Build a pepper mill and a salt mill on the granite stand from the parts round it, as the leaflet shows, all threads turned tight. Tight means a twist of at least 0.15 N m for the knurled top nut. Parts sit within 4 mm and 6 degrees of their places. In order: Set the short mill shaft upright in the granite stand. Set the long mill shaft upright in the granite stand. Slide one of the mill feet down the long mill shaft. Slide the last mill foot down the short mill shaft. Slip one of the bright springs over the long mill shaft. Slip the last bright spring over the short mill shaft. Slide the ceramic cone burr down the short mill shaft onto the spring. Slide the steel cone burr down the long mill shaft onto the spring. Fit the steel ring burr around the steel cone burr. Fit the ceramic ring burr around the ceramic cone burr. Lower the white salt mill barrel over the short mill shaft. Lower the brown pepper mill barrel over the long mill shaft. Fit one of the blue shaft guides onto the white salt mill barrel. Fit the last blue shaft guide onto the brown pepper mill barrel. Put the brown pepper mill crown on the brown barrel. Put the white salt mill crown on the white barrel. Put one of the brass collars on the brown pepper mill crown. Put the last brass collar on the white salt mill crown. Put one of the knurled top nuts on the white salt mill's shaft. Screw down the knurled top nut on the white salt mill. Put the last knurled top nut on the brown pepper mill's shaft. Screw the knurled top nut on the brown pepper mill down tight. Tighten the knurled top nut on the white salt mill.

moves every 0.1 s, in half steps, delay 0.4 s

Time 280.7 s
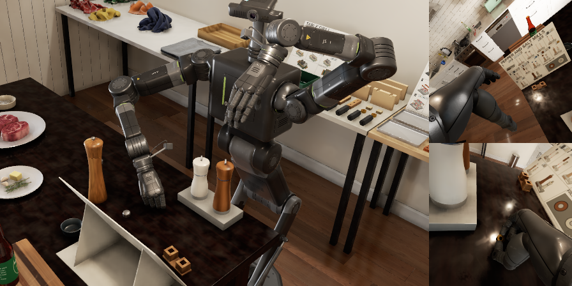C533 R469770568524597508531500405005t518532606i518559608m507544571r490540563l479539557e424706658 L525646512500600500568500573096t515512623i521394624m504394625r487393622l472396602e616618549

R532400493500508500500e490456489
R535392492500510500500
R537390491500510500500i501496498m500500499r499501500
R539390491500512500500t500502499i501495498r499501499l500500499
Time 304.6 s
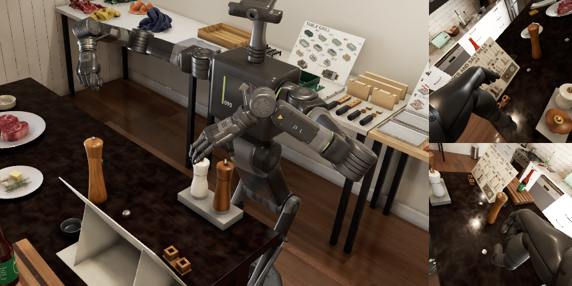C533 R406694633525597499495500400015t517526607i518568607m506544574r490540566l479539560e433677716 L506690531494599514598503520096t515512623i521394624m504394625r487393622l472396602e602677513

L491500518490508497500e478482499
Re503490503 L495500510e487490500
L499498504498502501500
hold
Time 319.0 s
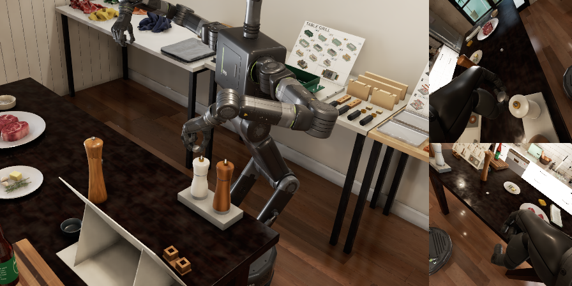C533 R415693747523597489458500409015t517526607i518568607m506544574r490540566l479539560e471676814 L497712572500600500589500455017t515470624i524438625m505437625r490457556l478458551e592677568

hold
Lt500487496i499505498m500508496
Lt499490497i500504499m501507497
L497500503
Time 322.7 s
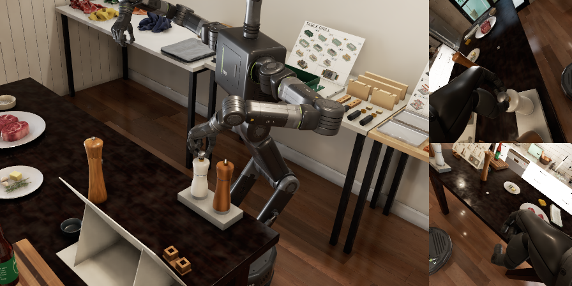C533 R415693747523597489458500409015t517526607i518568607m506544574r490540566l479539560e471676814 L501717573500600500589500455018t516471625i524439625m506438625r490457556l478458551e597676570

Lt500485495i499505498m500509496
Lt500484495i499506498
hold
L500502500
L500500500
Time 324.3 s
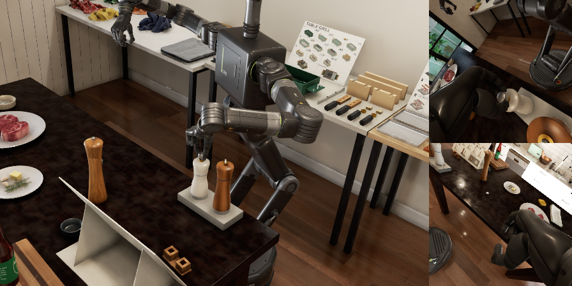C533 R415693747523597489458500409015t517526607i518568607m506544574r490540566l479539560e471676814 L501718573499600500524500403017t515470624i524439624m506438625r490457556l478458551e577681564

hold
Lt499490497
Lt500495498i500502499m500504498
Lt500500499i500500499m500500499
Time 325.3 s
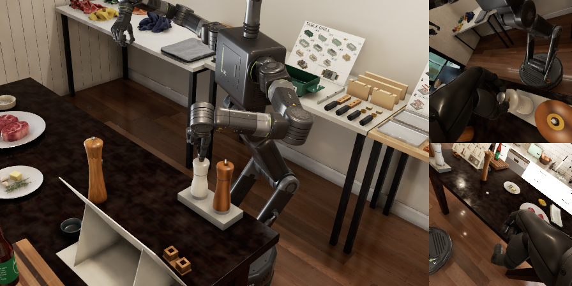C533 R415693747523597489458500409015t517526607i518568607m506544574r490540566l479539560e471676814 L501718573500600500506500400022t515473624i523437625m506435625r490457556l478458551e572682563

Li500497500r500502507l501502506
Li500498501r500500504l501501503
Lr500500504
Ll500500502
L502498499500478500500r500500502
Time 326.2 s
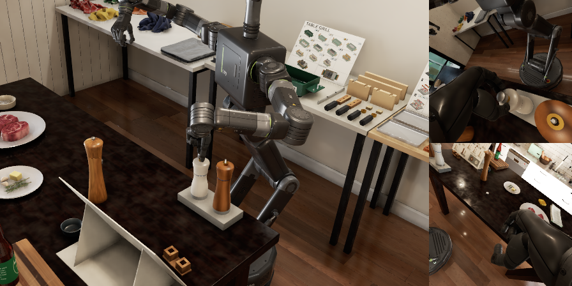C533 R415693747523597489458500409015t517526607i518568607m506544574r490540566l479539560e471676814 L501718573500600500507500400031t515476624i523430625m506430625r490459564l478460557e572682563

L503500501501390502500
L500500500501394502500
L498498501501400502500
L498498501501406502500e536492517
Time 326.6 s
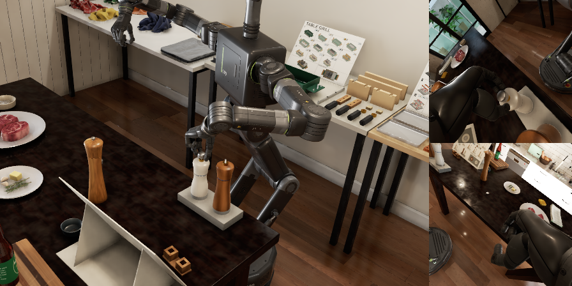C533 R415693747523597489458500409015t517526607i518568607m506544574r490540566l479539560e471676814 L501718573501600499572499430031t515476624i523430626m506430625r490460566l479461559e591678567

L498498501499408503500
L498498501500408500500
L498500501500406500500
L497500499500404500500
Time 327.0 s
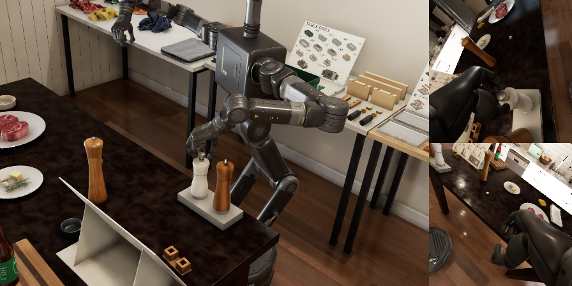C533 R415693747523597489458500409015t517526607i518568607m506544574r490540566l479539560e471676814 L501718573501600500599499486031t515476624i523430626m506430625r490460566l479460559e601674572

L497498499498426501500
L497498497500462500500
hold
L501500497500498500500i500501500
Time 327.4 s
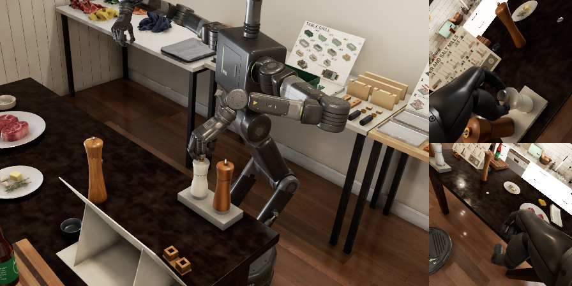C533 R415693747523597489458500409015t517526607i518568607m506544574r490540566l479539560e471676814 L502718573500600500583500555031t515476624i523430626m506430625r490460566l479460559e600675571

Lt500496500i500505500m500504500
L500500500i500505500
Lt500496500i500506500m500504500
Lt500496500i500506500m500504500
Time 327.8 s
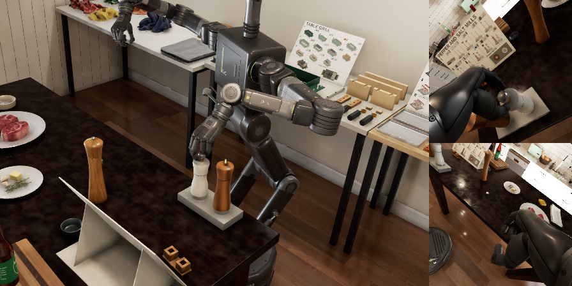C533 R415693747523597489458500409015t517526607i518568607m506544574r490540566l479539560e471676814 L501718573500600500573500569031t515476624i523430626m506430625r490460566l479460559e596676570

Li500503500m500504500
Lt500501500i500500499m500504500
Lm500502500
Lt500493498i500506499m500502499r500500499
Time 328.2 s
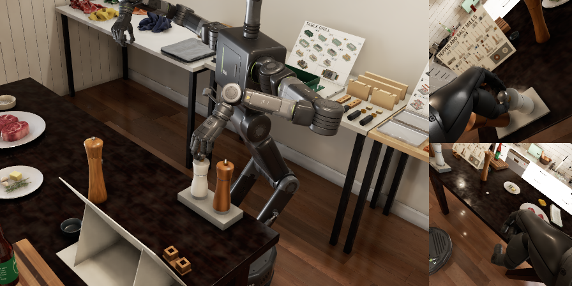C533 R415693747523597489458500409015t517526607i518568607m506544574r490540566l479539560e471676814 L501718573499600500573501569022t515473624i523436626m506435625r490460566l479460559e596676570

Lt501485496i499509498m500504498r500500497l500500497
hold
Lt501487497r500500497
Lr500500497l501499498
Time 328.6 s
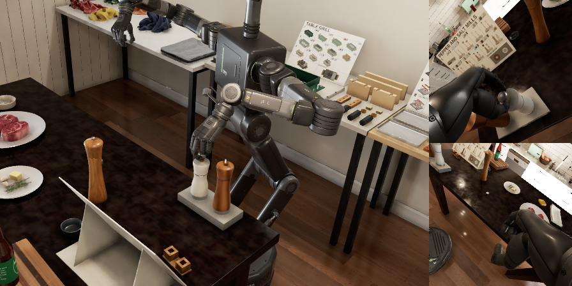C533 R415693747523597489458500409015t517526607i518568607m506544574r490540566l479539560e471676814 L501718573499600500573501569021t515473624i524437625m506438625r490460566l479460559e596676570

L500500500501524497500l501499498
L500500500501562497500r500500497l501499498
L502500499500586500500t501486496i499508498m500505498l500500498
L502500499501592502500t501484496i499509498m500506498r500499497l500500498
L501500497501592502500t502483495i498510497m500506497l500500498
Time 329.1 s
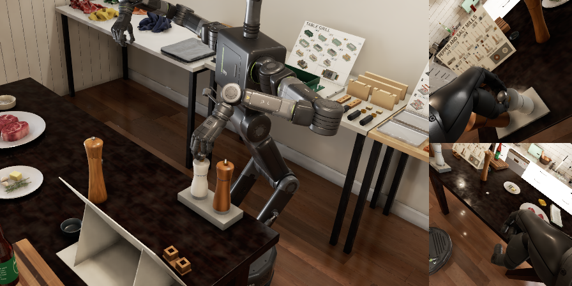C533 R415693747523597489458500409015t517526607i518568607m506544574r490540566l479539560e471676814 L501718573500600500574500568018t515471624i524438625m506438625r490460561l479460556e597676570

L499500498501592502500r500499498l500499498
L499500498501594502500
L499500498500598500500r500499499l500499499
L499500498500604500500
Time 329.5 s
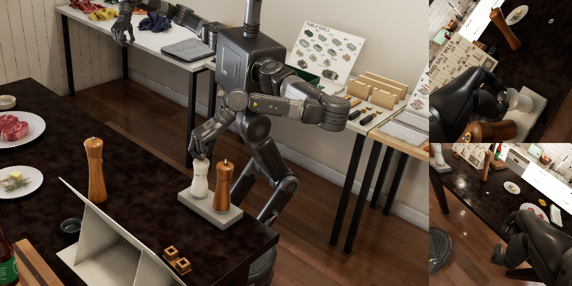C533 R415693747523597489458500409015t517526607i518568607m506544574r490540566l479539560e471676814 L501718573501600500599499517018t515471624i524438626m506438625r490459558l479459553e603673573

L499500498500608500500
L497500499500610500500m500506498r499499499e410524468
L499500498500610500500
L499500498499606498500
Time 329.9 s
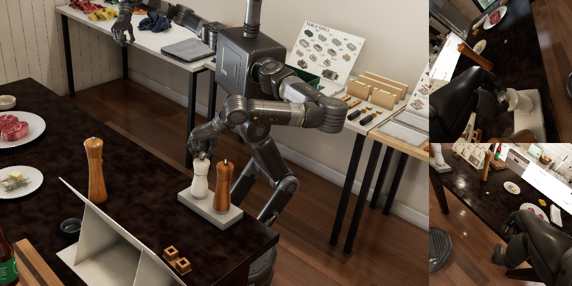C533 R415693747523597489458500409015t517526607i518568607m506544574r490540566l479539560e471676814 L502718573500600500592500461018t515471624i524438626m506438624r490459557l478458551e599675571

L500500500499578498500
L500500500499538498500
hold
hold
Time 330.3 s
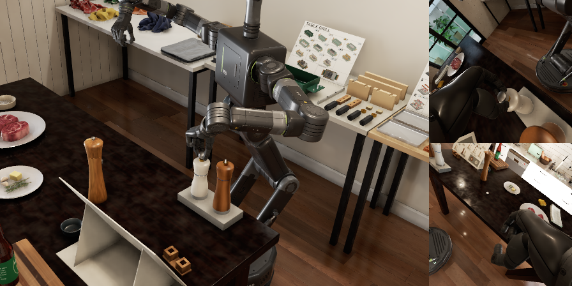C533 R415693747523597489458500409015t517526607i518568607m506544574r490540566l479539560e471675814 L501718573499600500531501405018t515471624i524438626m506438625r490458556l478458551e577681564

hold
hold
Lt501485496i499509497m500506498
Lt500493498i499504499m500503499
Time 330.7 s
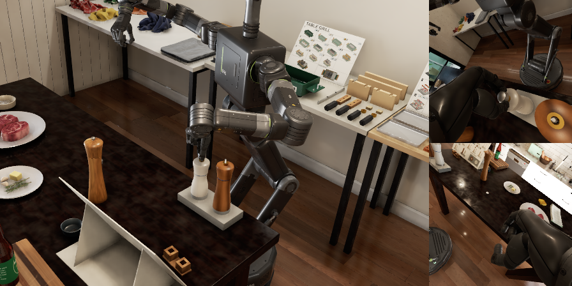C533 R415694747523597489458500409015t517526607i518568607m506544574r490540566l479539560e471675814 L501718573500600501506501400018t515471624i524438626m506438625r490457556l478458551e572682563

Lt500501500i500499500m500499500
hold
Lt500501500i500498500m500498500
Lt500502500i500498500m500498500
Lt500504500i500496500m500496500
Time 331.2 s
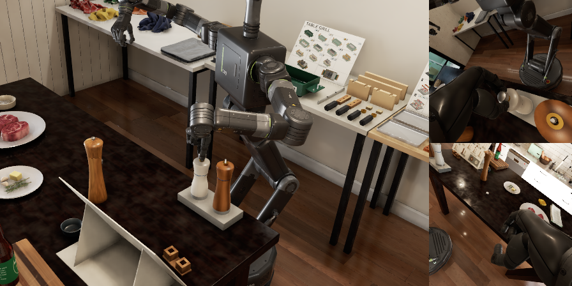C533 R415693747523597489458500409015t517526607i518568607m506544574r490540566l479539560e471675814 L501718573500600500506500400019t515471624i524438626m506437625r490457556l478458551e572682563

Lt500504500i500494500m500495500r500500503l501502502
Lt500502500r500501504l500501503
Lr500502507l501502506
Lr500500504l500501504
Lr500499503l500500503
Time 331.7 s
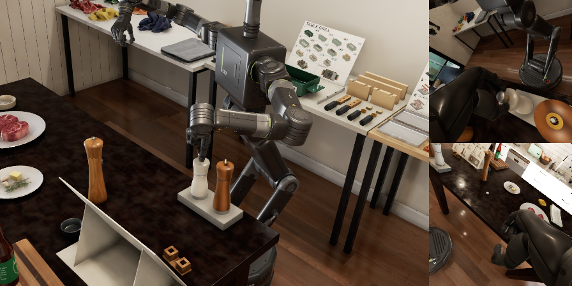C533 R415693747523597489458500409015t517526607i518568607m506544574r490540566l479539560e471675814 L501718573500600500506500400027t515475624i524434626m506433625r490458556l478458551e572682563

L501496502r500500502l500500502
L501496502500470500500r500500502
L501498502498430501500
L504500499500402500500r500501501l501500501
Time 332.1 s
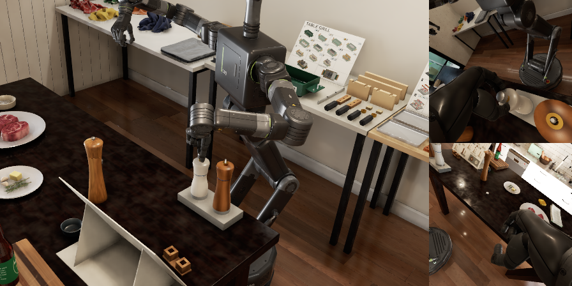C533 R415693747523597489458500409015t517526607i518568607m506544574r490540566l479539560e471675814 L501718573500600500506500400031t515476624i524430626m506430625r490459563l478460557e572682563

L504498501501392502500r500501501
L503498501501390502500
L501498502501390502500e585474532
L498498501501396502500
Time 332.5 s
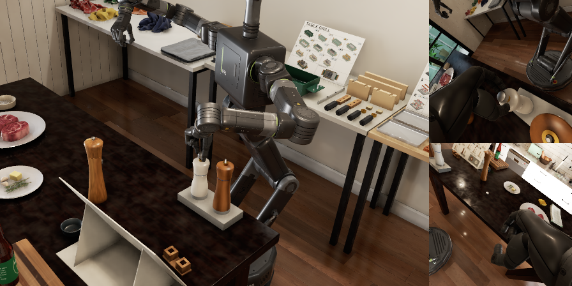C533 R414694747523597489458500409015t517526607i518568607m506544574r490540566l479539560e471675814 L501718573501600499535499406031t515476624i524430626m506430625r490459565l478461559e577681564

L498498501501400502500
L498498501500404500500e533488516
L498498501500408500500
L497498499498408501500
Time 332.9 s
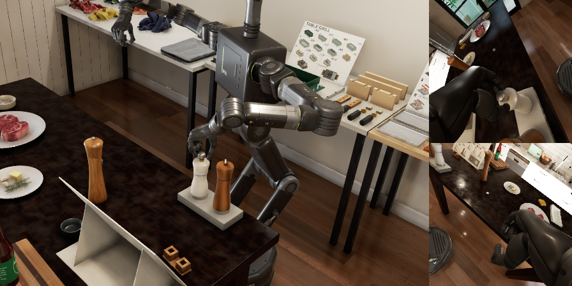C533 R415693747523597489458500409015t517526607i518568607m506544574r490540566l479539560e471676814 L502718573501600500590499456031t515476624i524430626m506430625r490459566l479461559e596676569

L499500498500406500500
L497500499500406500500
L497498499499432503500
L497498499498468501500
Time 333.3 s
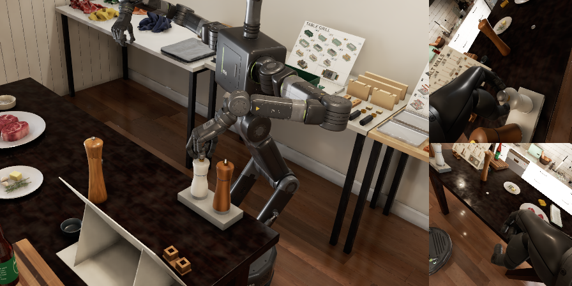C533 R415693747523597489458500409015t517526607i518568607m506544574r490540566l479539560e471676814 L502718573501600500596499528031t515476624i524430626m506430625r490459566l479461559e603673573

hold
L499500498t500499500i500503499m500501500
Lt500495500i500507499m500504500
Li500506500m500504500
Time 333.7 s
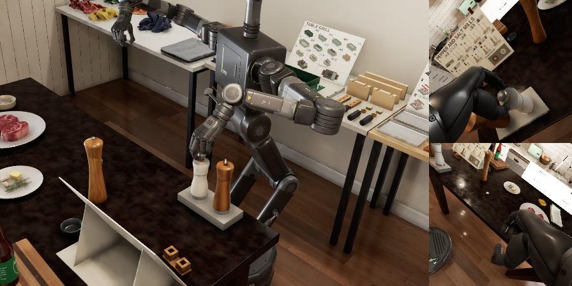C533 R415693747523597489458500409015t517526607i518568607m506544574r490540566l479539560e471676814 L501718573499600500573501568031t515476624i524430626m506430625r490459566l479461559e597675570

Lt500496500i500504500m500504500
Lt500496500i500505500m500504500
Lt500501500i499500500m500504500
Li500499500m500505500
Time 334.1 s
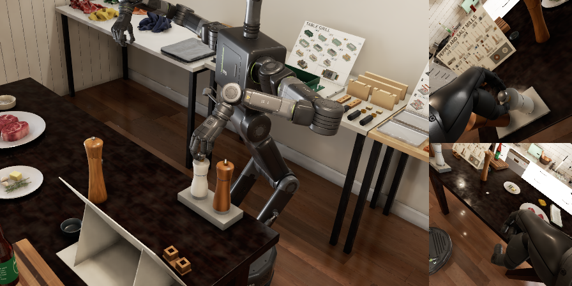C533 R415693747523597489458500409015t517526607i518568607m506544574r490540566l479539560e471676814 L501718573500600500573501568023t515473624i524435625m506433625r490459566l479461559e596676570

Lt500498500i500502500m500500499
Lt501490498i500506499m500502499r500500499l500500499
Lt501487497i499507498r500500497l500500497
Lt501488497m500504499
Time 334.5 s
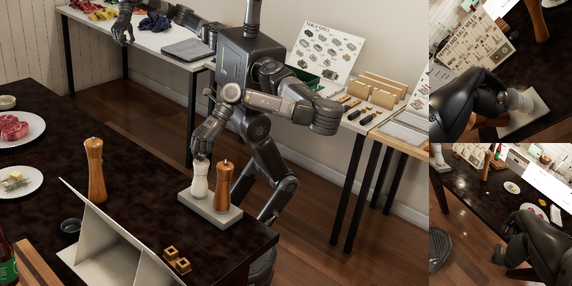C533 R415693747523597489458500409015t517526607i518568607m506544574r490540566l479539560e471676814 L501718573500600500573500568022t515473625i524436626m506437625r490459566l479461559e596676570

Lt501488497i498507498m500505498r500500497l501500497
L500500500500502500500r500500497
L500500500502530499500t502487497i499508498l501499498
L500500500502568499500t502487496r500500497l500499498
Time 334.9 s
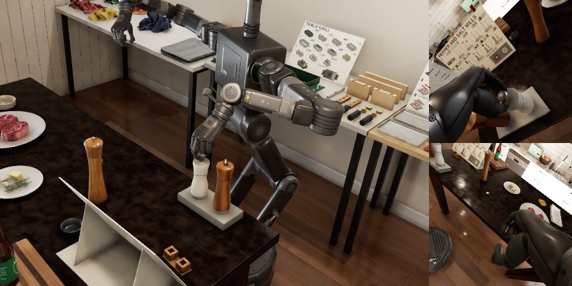C533 R415693747523597489458500409015t517526607i518568607m506544574r490540566l479539560e471676814 L501718573500600500573500568019t515471624i524437626m506437625r490459563l479460557e596676570

L502500499500590500500t501486496i499509497m499505498l500500498e543490521
L502500499501592502500t501485495i498510497m499506498r500499497l500500498
L501500497501590502500t501484495l500499498
L499500496501592502500
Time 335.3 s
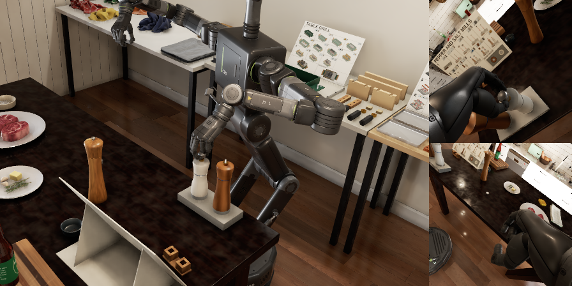C533 R415693747523597489458500409015t517526607i518568607m506544574r490540566l479539560e471676814 L501718573501600500581499558018t515470624i524437626m506438625r490460560l479460555e597675570

L499500496500594500500r500499499l500499499
L499500498500600500500t500484495i499511497
L500500500500606500500
L498500501500610500500r499499499
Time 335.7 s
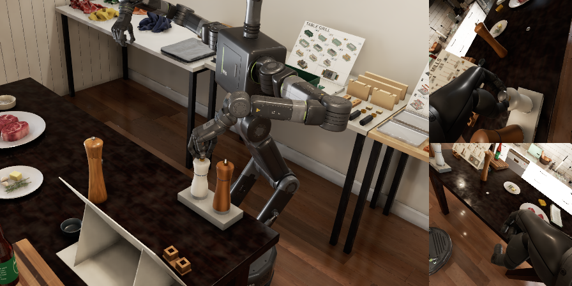C533 R415693747523597489458500409015t517526607i518568607m506544574r490540566l479539560e471676814 L502718573500600500600500490017t516470624i524437626m505439624r490459557l478459552e602674573

L497500499500610500500
L499500498500608500500
L499500498500604500500e404516480
L500500500500570500500
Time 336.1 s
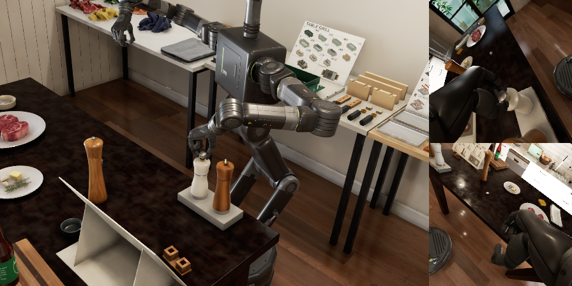C533 R415693747523597489458500409015t517526607i518568607m506544574r490540566l479539560e471676814 L502718573500600500568500427017t515470624i524437626m505438625r490458556l478458551e590678567

L500498500497532499500
Lt501487496i498509497m501504498
Lt500489497i498508497m501503499
L502500499500498500500
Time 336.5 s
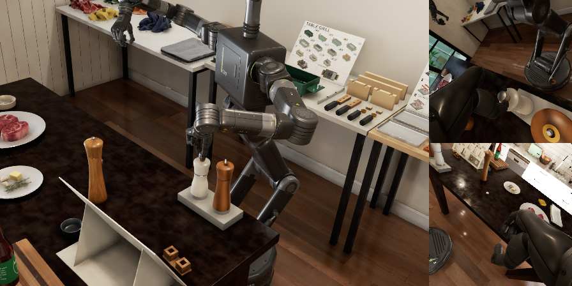C533 R415694747523597489458500409015t517526607i518568607m506544574r490540566l479539560e471676814 L501718573499600501512501401017t515470624i524437626m505438625r489457556l478458551e576681564

hold
hold
Lt500494499i499504499m500502500
Lt500499500i500501500m500501500
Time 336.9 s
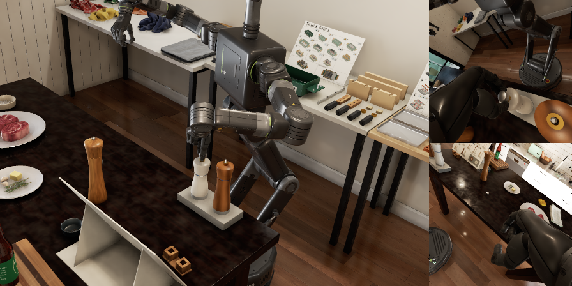C533 R415693747523597489458500409015t517526607i518568607m506544574r490540566l479539560e471676814 L501718573500600500505500400018t515470624i524437626m506438625r489457556l478458551e572681563

Lt500501500i500499500m500499500
Lt500501500i500498500m500498500
Lt500502500i500498500m500497500
Lt500502500i500497500m500497500
Lt501504500i500495500m500495500r500502502l500501502
Lr500502506l500501503
Lm500497500r500500505l501503504
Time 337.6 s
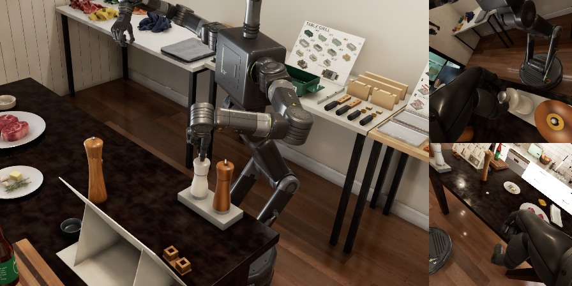C533 R415693747523597489458500409015t517526607i518568607m506544574r490540566l479539560e471676814 L501718573500600500506500400022t514473625i524435626m507436625r489457556l478458551e572681563

Lr500500503l501501505
Lr500500502
Lr500500502l500499503
L503498501500482500500r500500502l500500502
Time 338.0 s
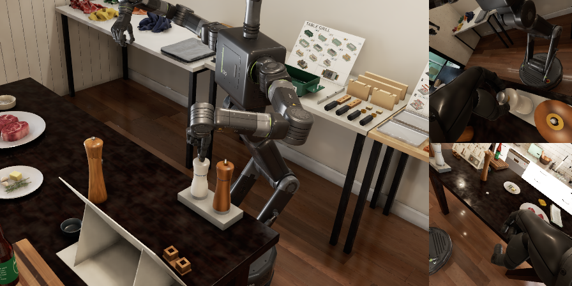C533 R415693747523597489458500409015t517526607i518568607m506544574r490540566l479539560e471676814 L501718573500600500506500400030t515476625i524430626m507431625r490459560l478460554e572681563

L503498501500442500500r500500502
L503498501500408500500r500500502
L502498499500394500500
L503498501501392502500r500501501
